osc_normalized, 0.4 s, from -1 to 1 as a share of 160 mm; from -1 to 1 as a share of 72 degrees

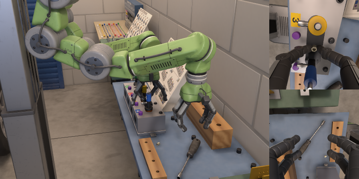R 456 -333 199, 0 1 -100, -100 0 0, 55, tips 18 -36 146, 18 35 146, -18 36 146, -18 -36 146. L 388 19 129, 0 0 -100, 100 9 0, 6, tips 18 11 147, 18 -11 148, -18 -74 147, -18 74 147. Base. Camera 131 -1096 682, 16 90 -41, 98 -18 -2

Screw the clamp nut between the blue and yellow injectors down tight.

[0.000, 0.000, 0.000, 0.000, 0.000, 0.000, 0.13, 0.000, 0.000, 0.000, 0.000, 0.000, 0.000, 0.000, 0.000, 0.000, 0.000, 0.000, 0.000, -0.075, 0.033, 0.002, -0.003, 0.003, -0.612, 1.00, 0.000, -0.016, -0.013, 0.000, 0.018, -0.016, 0.000, 0.000, 0.000, 0.000, 0.000, 0.000, 0.000, 0.000, 0.000]
